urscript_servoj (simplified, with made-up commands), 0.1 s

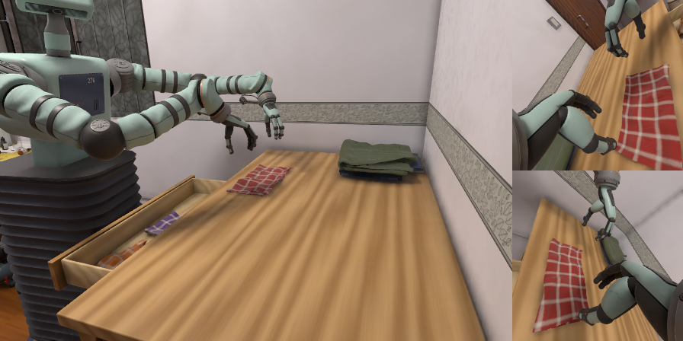R joints 70 21 -45 84 67 -85 49, 583 49 916, 5 2 -100, 78 62 5, 48, tips 12 9 104, 18 69 105, 3 70 105. L joints 71 55 -52 67 117 -66 -17, 653 232 918, 5 -4 -100, -60 79 -7, 48, tips 12 -9 104, 18 -69 105, 3 -70 105. Torso joints 216. Base. Camera 843 -876 1160, -22 93 -31, 98 21 -4
right: servoj([1.2304, 0.3667, -0.7899, 1.4604, 1.1726, -1.4762, 0.8472])
right: rq_move(104)
right: set_thumb([0.012, 0.009, 0.104])
right: set_index([0.018, 0.069, 0.105])
right: set_middle([0.003, 0.070, 0.105])
left: servoj([1.2420, 0.9522, -0.9073, 1.1613, 2.0417, -1.1567, -0.3005])
left: rq_move(104)
left: set_thumb([0.012, -0.009, 0.104])
left: set_index([0.018, -0.069, 0.105])
left: set_middle([0.003, -0.070, 0.105])
set_torso([0.216])
set_base([0.000, 0.000, 0.0000])

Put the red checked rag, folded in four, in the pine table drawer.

right: servoj([1.2714, 0.3538, -0.7864, 1.4520, 1.2847, -1.5046, 0.7534])
right: rq_move(103)
left: servoj([1.2718, 0.9414, -0.8885, 1.1386, 2.1461, -1.2974, -0.3830])
left: rq_move(103)
left: set_index([0.018, -0.070, 0.105])
set_base([0.000, 0.000, 0.0001])
